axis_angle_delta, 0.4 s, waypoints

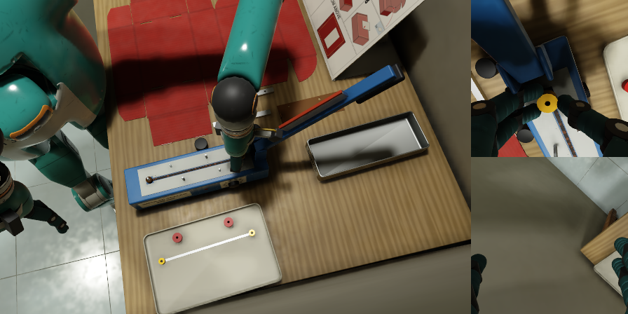R 391 -91 285, 20 -43 -88, -27 84 -48, 126, tips 0 -75 146, 12 74 147, -12 74 147. L 406 315 98, 1 0 -100, 69 -72 1, 14, tips 0 16 145, 12 -14 146, -12 -16 146. Base. Camera 643 172 829, -30 17 -94, 58 81 -5

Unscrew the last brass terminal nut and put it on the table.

right position: 0.0 0.0 0.0
left position: 0.1 0.1 0.1; rotation: -0.02 0.01 1.00 21.5; gripper: 0.0; thumb: 0.0 -1.0 -0.5; index: 0.0 0.8 -0.4; middle: 0.0 0.7 -0.3
base: 0.0 0.0 0.0
